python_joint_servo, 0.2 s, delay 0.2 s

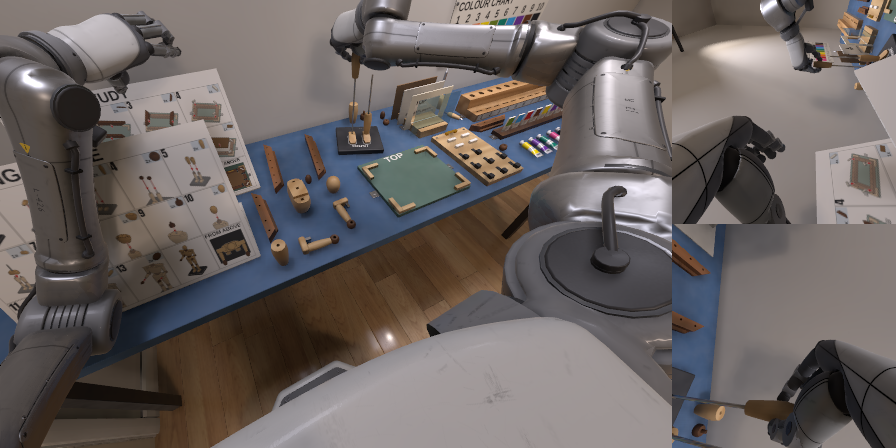R joints 73 78 -67 107 44 -56 10, 759 -417 258, 45 -57 -69, 80 60 3, 9, tips 16 32 134, 17 67 135, 7 48 68, -11 46 60. L joints 52 15 -13 115 31 -72 -35, 734 45 318, 84 -10 -53, -16 89 -42, 104, tips 9 10 133, 25 -112 135, 7 -113 135, -11 -113 131. Torso joints 575. Base. Head -27 52. Camera 123 -36 506, 54 -28 -79, -45 -89 0
right.servo_j([1.276, 1.367, -1.169, 1.868, 0.775, -0.985, 0.178])
right.gripper.move(0.009)
right.move_thumb(0.016, 0.032, 0.134)
right.move_index(0.017, 0.067, 0.135)
right.move_middle(0.007, 0.048, 0.068)
right.move_ring(-0.011, 0.046, 0.060)
left.servo_j([0.907, 0.259, -0.224, 2.003, 0.539, -1.260, -0.604])
left.gripper.move(0.104)
left.move_thumb(0.009, 0.010, 0.133)
left.move_index(0.025, -0.112, 0.135)
left.move_middle(0.007, -0.113, 0.135)
left.move_ring(-0.011, -0.113, 0.131)
torso.move(0.575)
base.move(0.000, 0.000, 0.000)
head.move(-0.471, 0.908)

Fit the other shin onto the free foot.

right.servo_j([1.230, 1.358, -1.173, 1.870, 0.721, -0.962, 0.210])
right.gripper.move(0.000)
right.move_thumb(0.017, 0.045, 0.131)
right.move_index(0.019, 0.054, 0.132)
right.move_middle(0.007, 0.049, 0.068)
right.move_ring(-0.011, 0.045, 0.061)
left.servo_j([0.907, 0.258, -0.225, 2.002, 0.538, -1.259, -0.604])
